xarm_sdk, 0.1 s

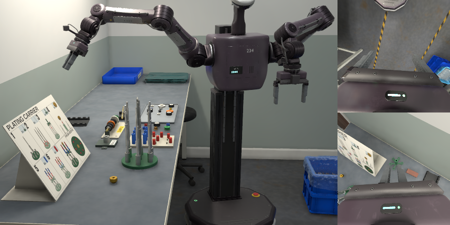R 205 -839 357, 22 -54 -81, -92 -39 1, 19. L 506 76 231, 0 0 -100, 0 100 0, 110. Base. Camera 2030 -665 659, -95 15 -28, 16 99 -1
right.set_servo_cartesian([205.3, -839.5, 357.3, 179.5, -35.8, -66.6])
right.set_gripper_position(147)
left.set_servo_cartesian([505.7, 76.4, 230.9, 179.9, -0.2, -180.0])
left.set_gripper_position(850)
base.move(0.0, 0.0, 0.0)

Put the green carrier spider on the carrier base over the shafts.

right.set_servo_cartesian([201.4, -836.3, 354.7, 180.2, -34.5, -66.3])
left.set_servo_cartesian([505.9, 76.7, 231.0, 179.9, -0.1, -180.0])
base.move(-0.1, 0.0, 0.0)
